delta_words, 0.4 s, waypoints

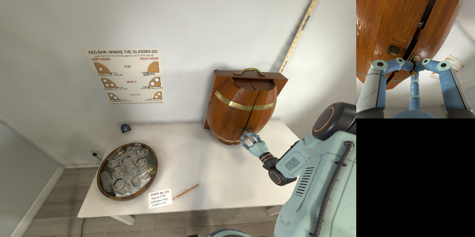R 394 549 461, -28 0 96, -96 0 -28, 0, tips 0 -13 131, 5 1 133, -5 0 132. Base. Head -3 43. Camera 784, 0 68 73, 100 0 0

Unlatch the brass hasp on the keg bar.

R left 8 near 7 tipaway 0 open 7t500512491i480491481m519491482 B500500500
